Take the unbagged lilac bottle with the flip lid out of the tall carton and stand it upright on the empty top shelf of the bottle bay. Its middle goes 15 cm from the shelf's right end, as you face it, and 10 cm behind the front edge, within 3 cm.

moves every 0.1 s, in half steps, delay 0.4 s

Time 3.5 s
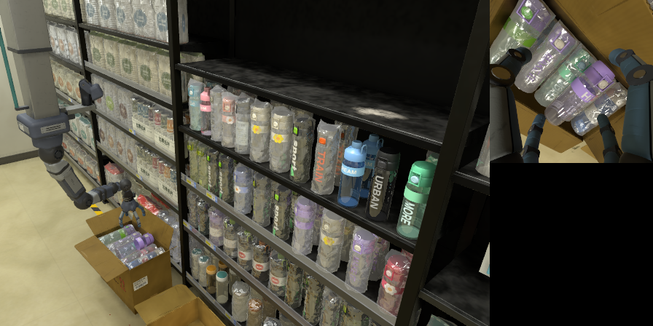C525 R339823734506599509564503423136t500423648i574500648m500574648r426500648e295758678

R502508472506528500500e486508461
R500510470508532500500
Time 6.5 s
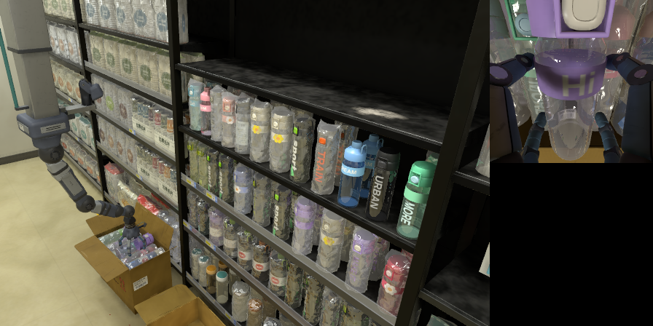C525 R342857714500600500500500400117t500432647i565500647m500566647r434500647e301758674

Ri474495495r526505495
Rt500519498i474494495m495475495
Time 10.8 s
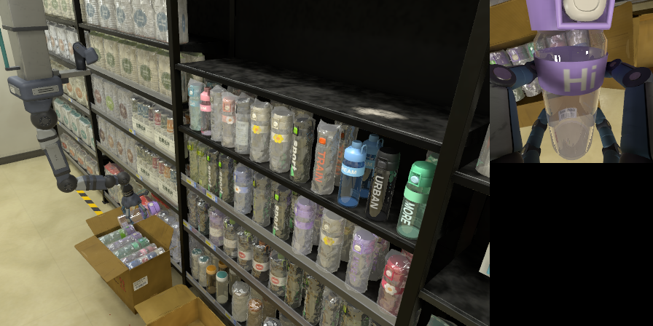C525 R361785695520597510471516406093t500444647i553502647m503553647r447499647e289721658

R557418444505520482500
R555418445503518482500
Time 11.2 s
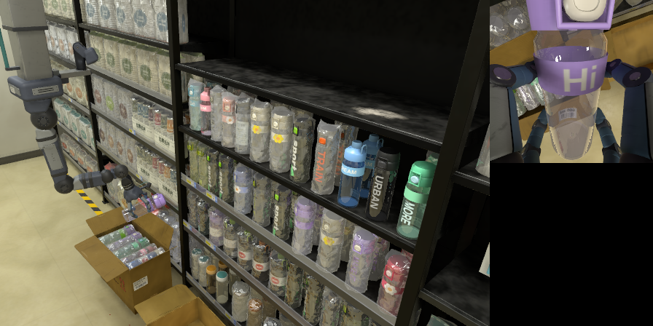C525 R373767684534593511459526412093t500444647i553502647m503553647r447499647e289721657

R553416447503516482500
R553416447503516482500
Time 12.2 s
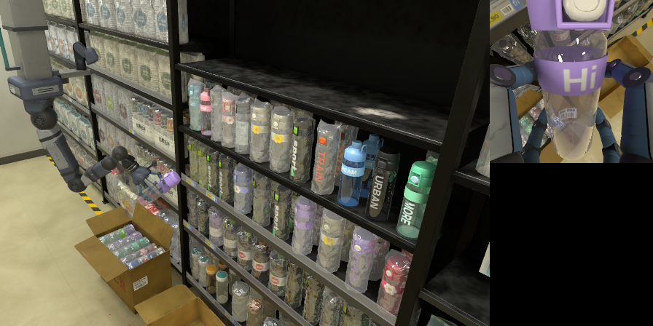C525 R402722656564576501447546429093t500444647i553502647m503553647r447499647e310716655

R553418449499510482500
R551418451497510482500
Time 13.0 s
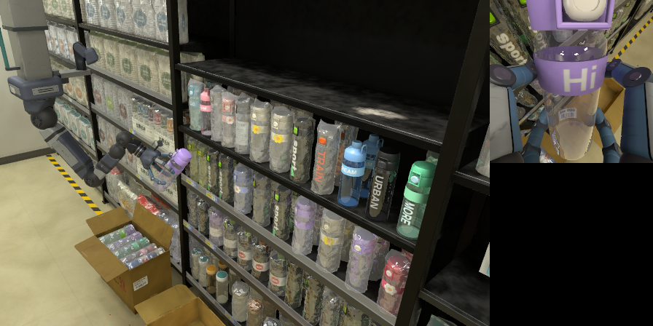C525 R423690636580558489450558436093t500444647i553502647m503553647r447499647e332704647

hold
B499499500
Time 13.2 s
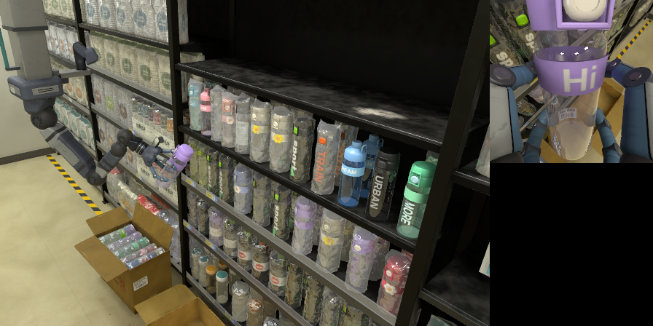C525 R425686633582556488450559436093t500444647i553502647m503553647r447499647e333703647

B499495500
B499489500
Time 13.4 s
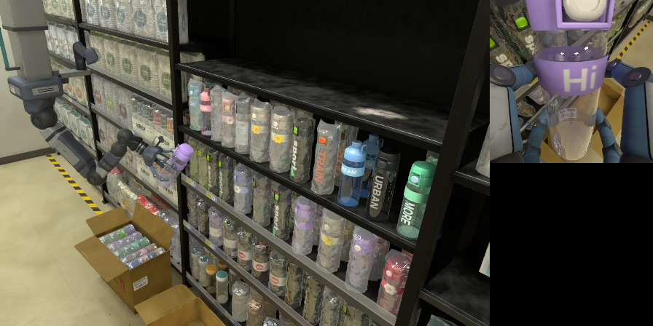C525 R425686633582556488451559436093t500444647i553502647m503553647r447499647e333704647

B499483500
B499479499
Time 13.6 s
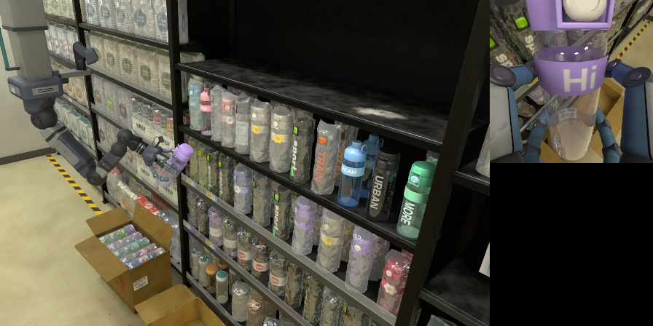C525 R425686633582556488451559436093t500444647i553502647m503553647r447499647e333704647

B499474499
B499469499
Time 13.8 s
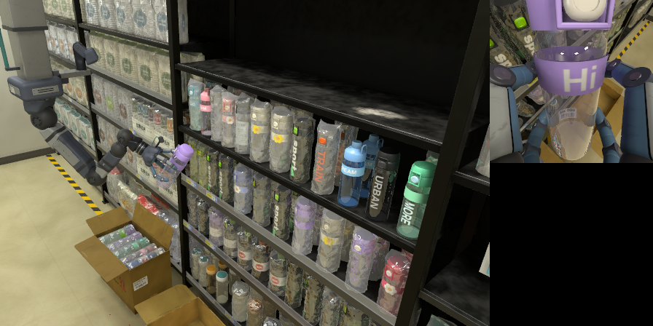C525 R427686631582556488451559436093t500444647i553502647m503553647r447499647e334704645

B498464500
B497460500
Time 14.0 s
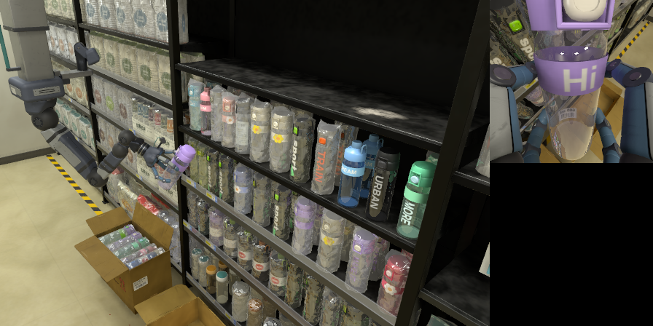C525 R429686628582556488451559436093t500444647i553502647m503553647r447499647e337704642

B497455499
B497451499
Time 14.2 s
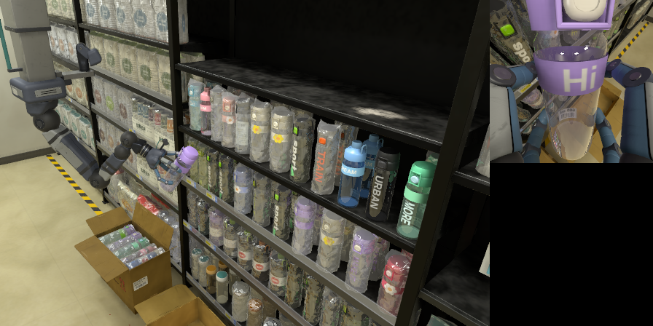C525 R434686623582556488450559436093t500444647i553502647m503553647r447499647e342704637

B497448499
B497444499
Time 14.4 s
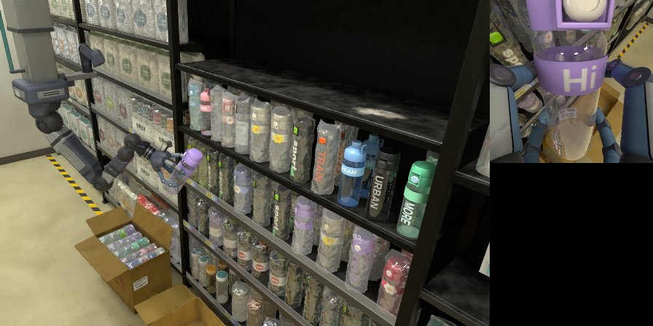C525 R441686615582556488450559436093t500444647i553502647m503553647r447499647e347704631

Rt501518498m482475494 B497441499
Rt501518498 B496438499
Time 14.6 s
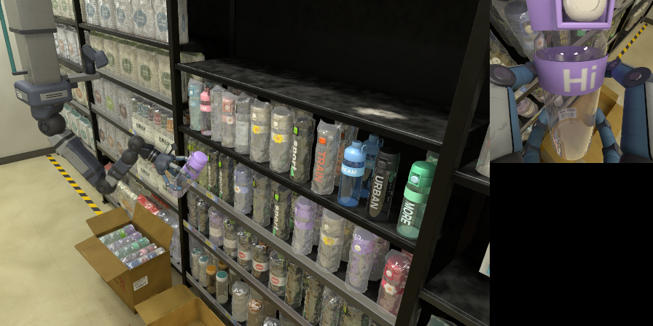C525 R447686609582556488450559436093t500444647i553502647m503553647r447499647e354704623

Rt501518498 B496435498
Rt501518498 B496432498
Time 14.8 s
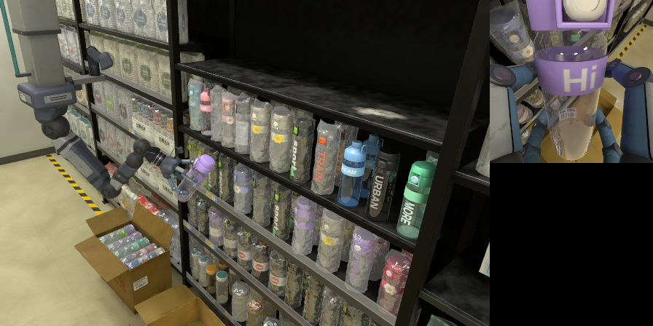C525 R457686598582556488450559436093t500444647i553502647m503553647r447499647e362704614

Rt501518498 B496430499
Rt501518498 B496428499
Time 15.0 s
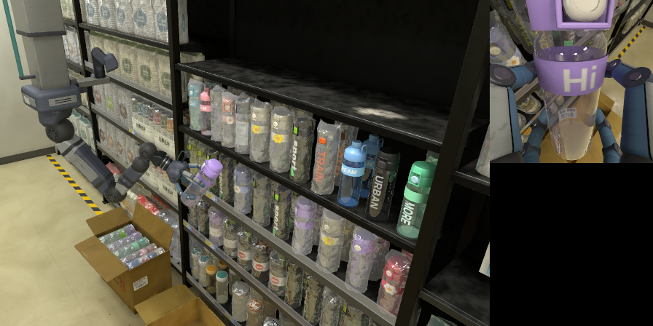C525 R466686587582556487450559436093t500444647i553502647m502553647r447499647e371704604

Rt501518498 B496427499
Rt501518498 B495426498
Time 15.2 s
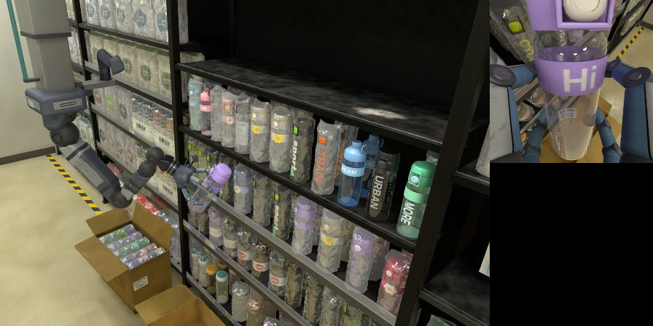C525 R476686576582556487450559437093t500444647i553502647m502553647r447499647e381704593

Rt501518498 B495425498
R500500500t501518498 B496425499
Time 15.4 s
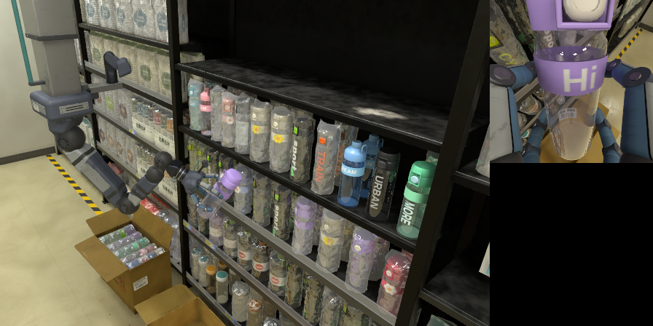C525 R484686567582556487450559437093t500444647i553502647m502553647r447499647e392704581

Rt501518498 B496425499
Rt501518498 B496425499
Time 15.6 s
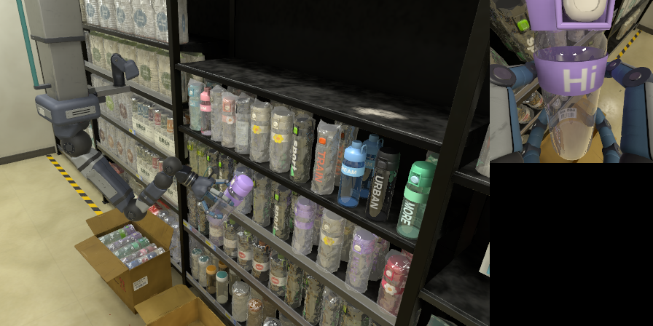C525 R494686554582556487450559437093t500444647i553502647m502553647r447499647e402704569

Rt501518498 B495426498
Rt501518498 B495427498
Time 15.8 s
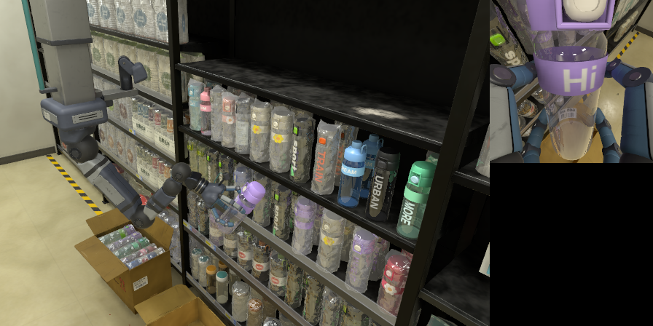C525 R505686542582556487450559437093t500444647i553502647m502553647r447499647e413704557

Rt501518498 B496428499
Rt501518498 B496430499
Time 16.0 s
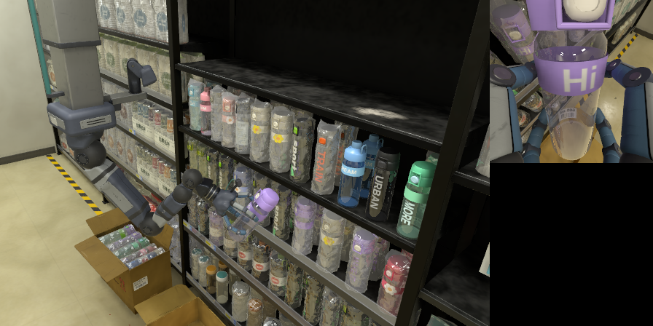C525 R519686526582556487449559437093t500444647i553502647m502553647r447499647e424704545

Rt501518498 B496432499
Rt501518498 B496435499
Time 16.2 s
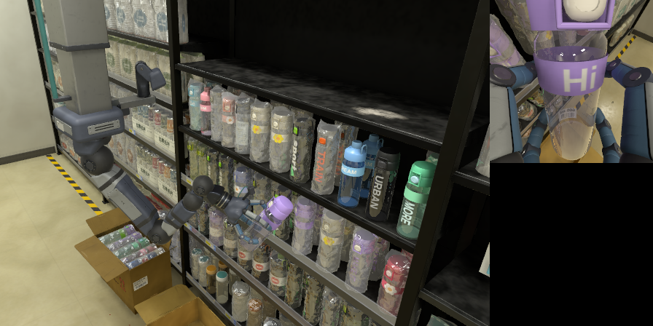C525 R529686514582556486449559437093t500444647i553502647m502553647r447499647e434704533

Rt501518498 B497437499
Rt501518498 B497440498
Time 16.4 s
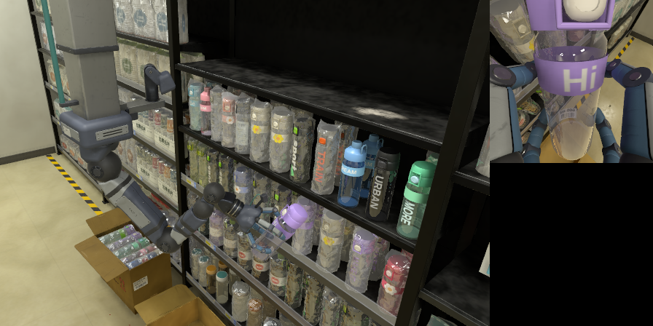C525 R537686505582556486449559437093t500444647i553502647m502553647r447499647e444704521

Rt501518498 B496444498
Rt501518498 B496447499
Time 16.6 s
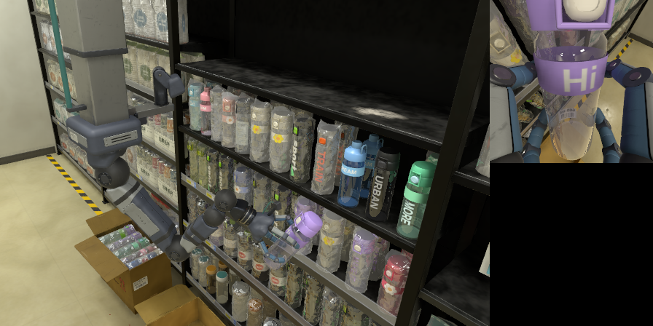C525 R548686492582556486449559437093t500444647i553502647m502553647r447499647e454704510

Rt502518498 B497451500
Rt502518498 B498455499
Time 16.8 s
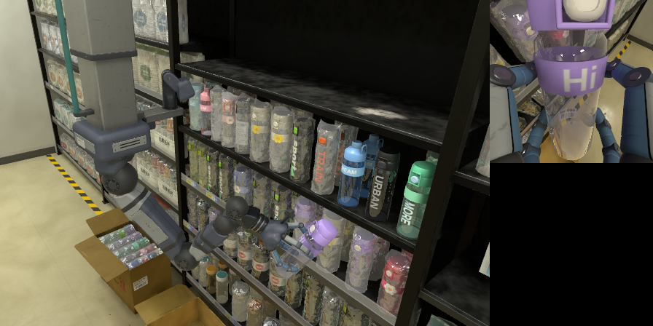C525 R555686484582556486449559437093t500444647i553502647m502553647r447499647e463704500

Rt502518498 B498460499
Rt502519498 B498464499
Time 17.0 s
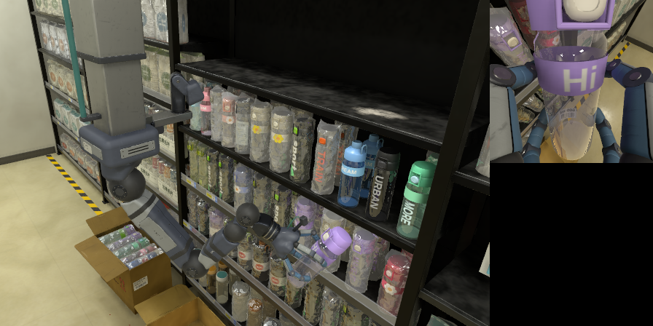C525 R562686475582556486449559437093t500444647i553502647m502553647r447499647e470704491

Rt502519498 B498469500
Rt502518498 B498473500
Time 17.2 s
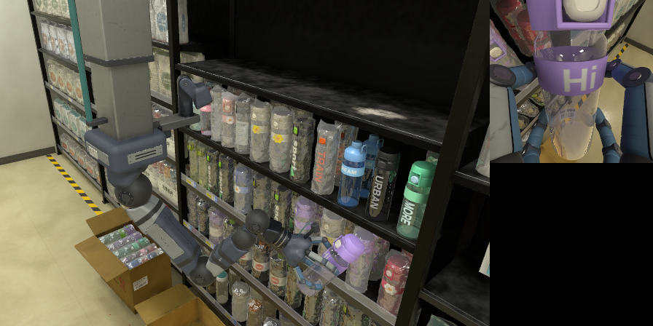C525 R570686466582556486449559437093t500444647i553502647m502553647r447499647e477704484

Rt502518498 B499478500
Rt502518498 B499483499
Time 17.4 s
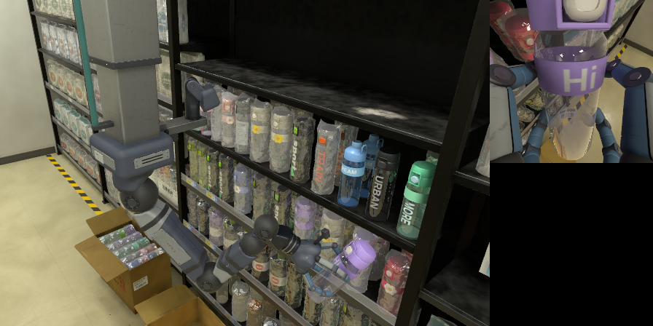C525 R574686461582556486449559438093t500444647i553502647m502553647r447499647e482704478

Rt502518498 B499489499
Rt502518498 B500494500
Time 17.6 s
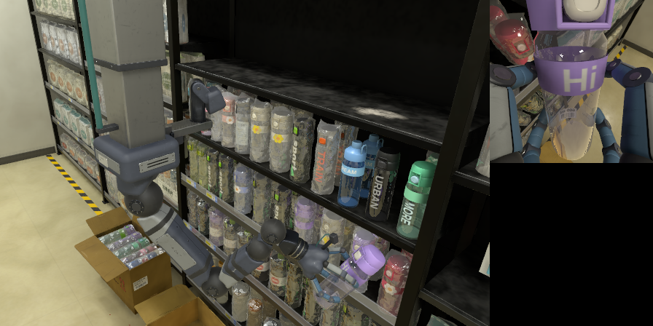C525 R579686456582556486449559438093t500444647i553502647m502553647r447499647e486704473

Rt502518498
Rt502518498
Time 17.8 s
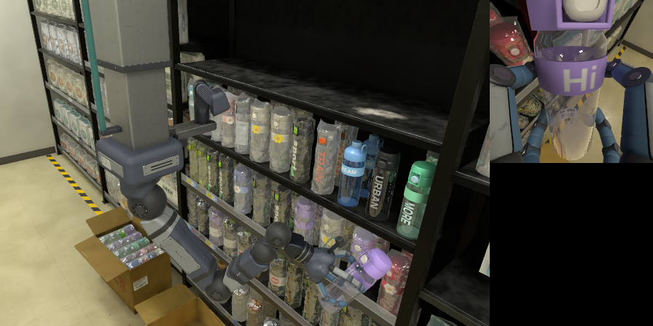C525 R581686453582556485449559438093t500444647i553502647m502553647r447499647e488704470

Rt502519498
Rt502519498
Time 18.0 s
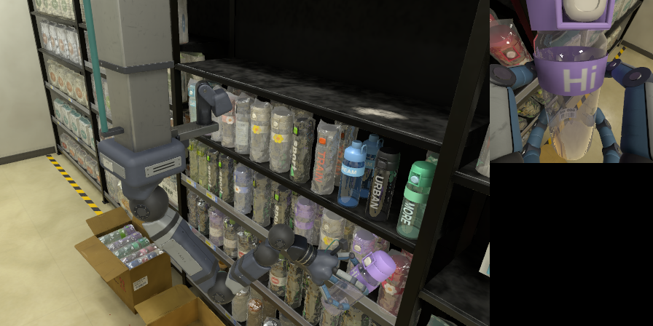C525 R581686452582556485449559438093t500444647i553502647m502553647r447499647e489704469

Rt502518498
Rt502518498
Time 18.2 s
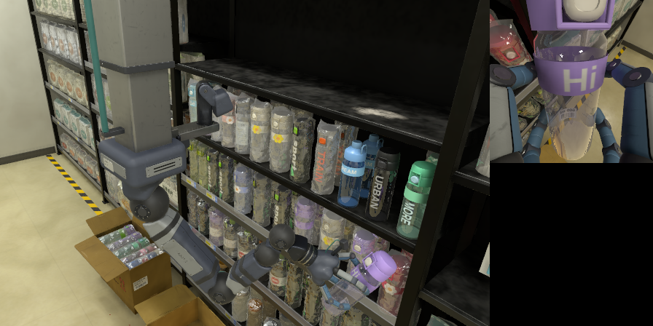C525 R581686453582556486449559438093t500444647i553502647m502553647r447499647e489704469

Rt502518498
Rt502518498
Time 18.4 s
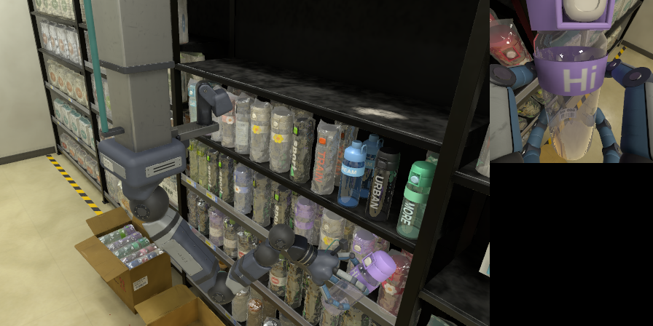C525 R581686453582556485449559438093t500444647i553502647m502553647r447499647e489704469

Rt502518498
Rt502518498
R500486506500500496500t502518498
R499460516497496490500t502518498
R500434528497494482500t502518498
R498416536497494478500t502518498
R498404538497492476500t502519498
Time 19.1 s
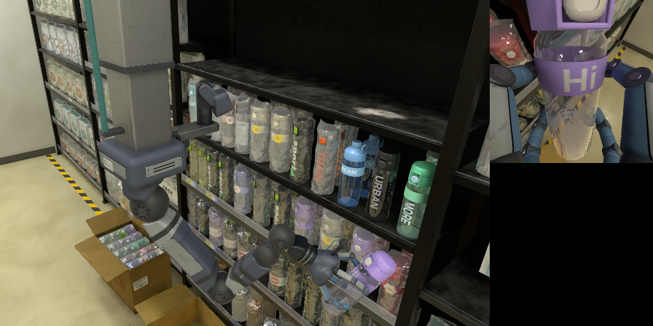C525 R581685453582555485449559438093t500444647i553502647m502553647r447499647e490704469

R498400540498492474500t502518498
R497400542499492476500t502518498
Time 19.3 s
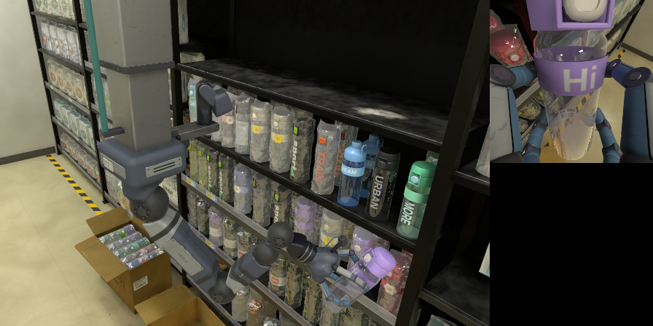C525 R581678456586550487454561436093t500444647i553502647m502553647r447499647e491703470

R497400542499492478500t502518498
R496400540499490478500t502518498
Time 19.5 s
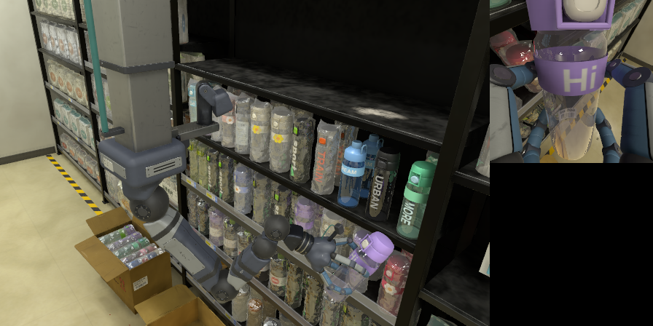C525 R581670459589544488459563434093t500444647i553502647m502553647r447499647e494701471

R496400540499490478500t502518498
R494400540499492480500t502518498
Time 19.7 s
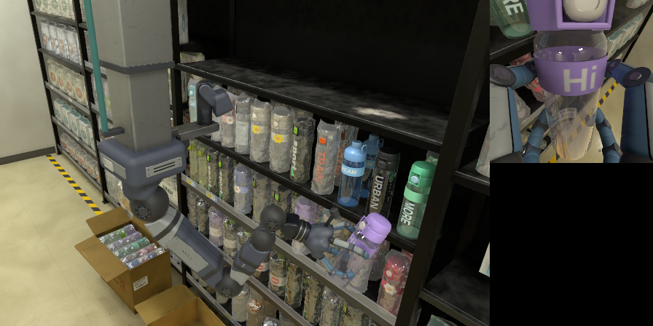C525 R581659463593535490468567433093t500444647i553502647m502553647r447499647e497698473

R495400542499492482500t502518498
R494400540499492482500t502518498
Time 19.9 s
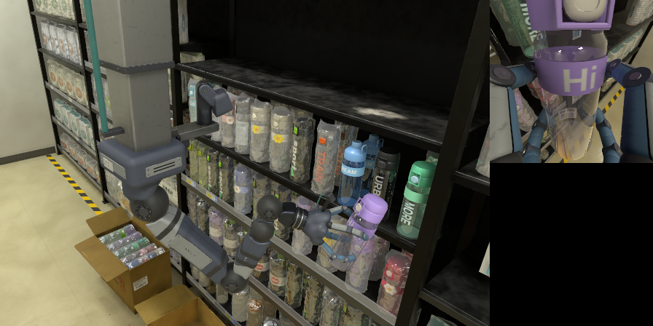C525 R581646469596526494477569431093t500444647i553502647m502553647r447499647e501694474

R492400541501492484500t502518498
R492400539501492486500t502518498
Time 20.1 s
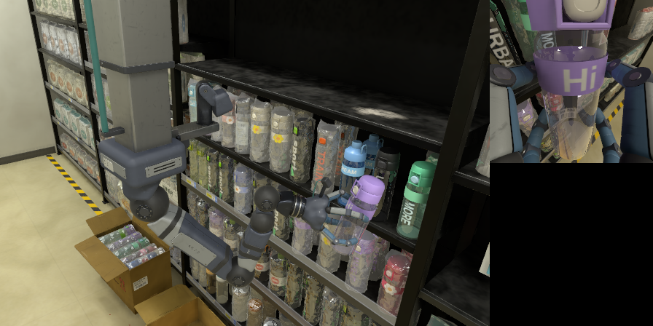C525 R580637472598520496483570430093t500444647i553502647m502553647r447499647e505689476

R492398541501490488500t502518498
R492398539501490488500t502518498
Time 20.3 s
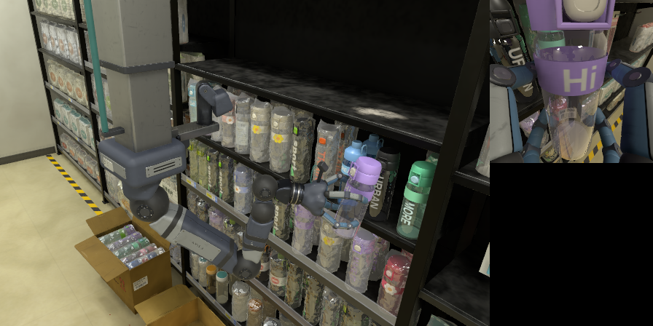C525 R580623478599512500491570429093t500444647i553502647m502553647r447499647e510683478

R490400539501492490500t502518498
R490400539500492494500t502518498
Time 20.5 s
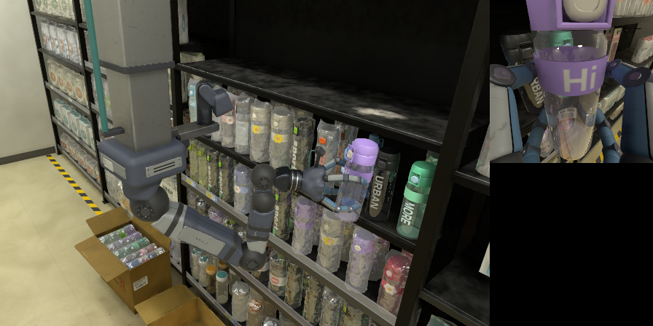C525 R579613482600507503497571430093t500444647i553502647m502553647r447499647e514675480

R490398539500492496500t502518498
R488396539500492498500t502518498
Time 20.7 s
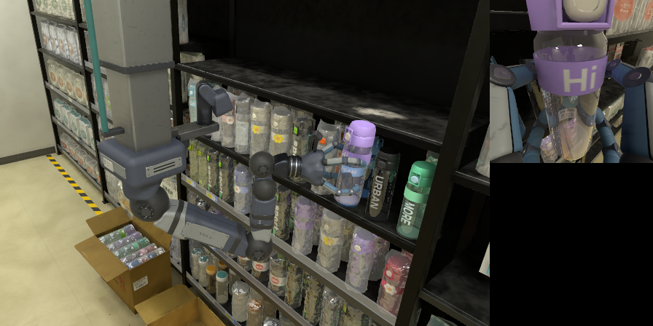C525 R578604486600504506501571430093t500444647i553502647m502553647r447499647e518667483

R486398539500492500500t502518498
R486400537500492498500t502518498
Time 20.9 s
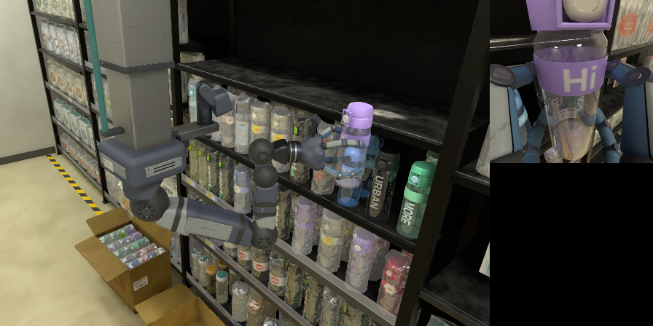C525 R577591491600500509506571430093t500444647i553502647m502553647r447499647e521657486

R488404535500490498500t502518498
R490414531500492500500t502518498
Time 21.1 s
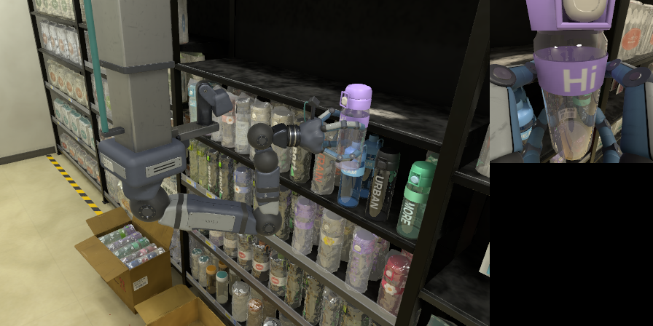C525 R576579495599500512509571430093t500444647i553502647m502553647r447499647e522646489

R490428527502494500500t502518498
R493450516t502518498
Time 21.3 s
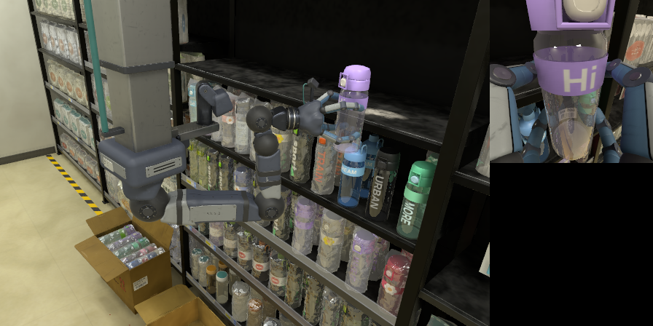C525 R574568500599500515511571431093t500444647i553502647m502553647r447499647e523635491

R497478508500498498500t502518498
Rt502518498
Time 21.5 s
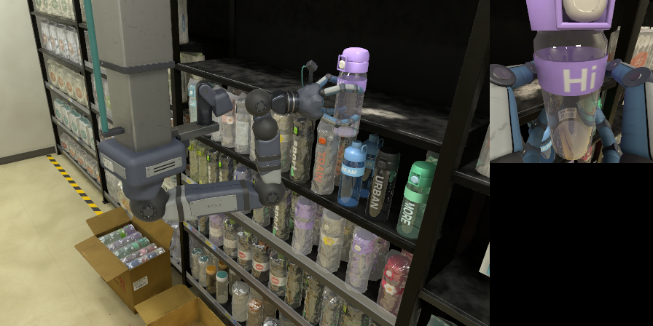C525 R573559503598500518513571431093t500444647i553502647m502553647r447499647e522625494

R500500500t502518498
Rt502518498
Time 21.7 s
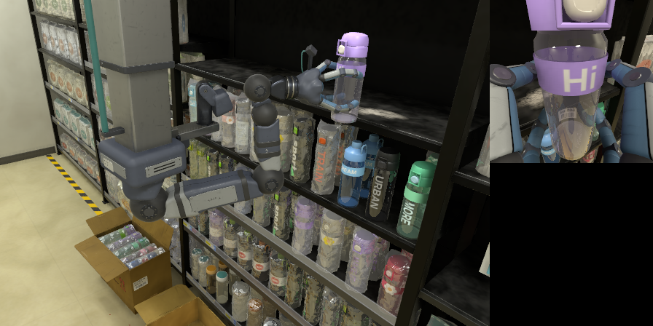C525 R572554505598500519514572432093t500444647i553502647m502553647r447499647e520619495

R512500501t502518498
R539502508t502518498
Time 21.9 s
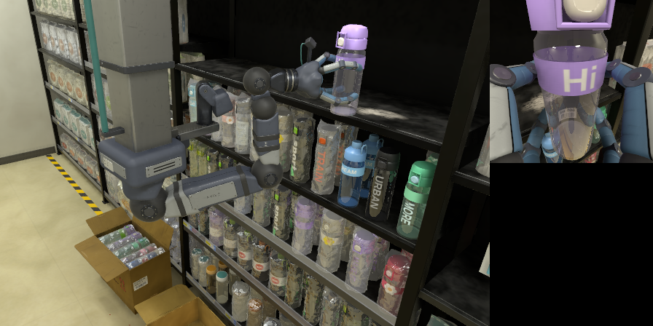C525 R572552506598499520514571431093t500444647i553502647m502553647r447499647e520619495

R567504512t502518498
R587504517t502518498
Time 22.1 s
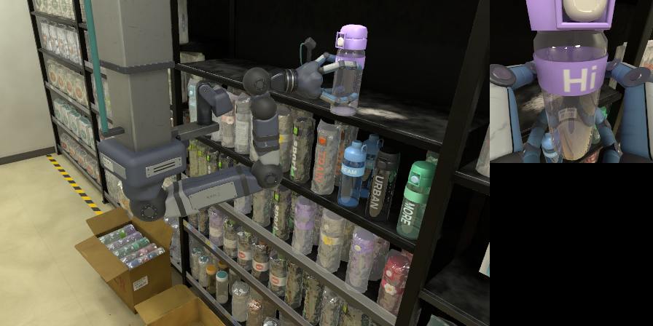C525 R572552505598499520514571431093t500444647i553502647m502553647r447499647e520619495

R597504518t502518498
R599502518t502518498
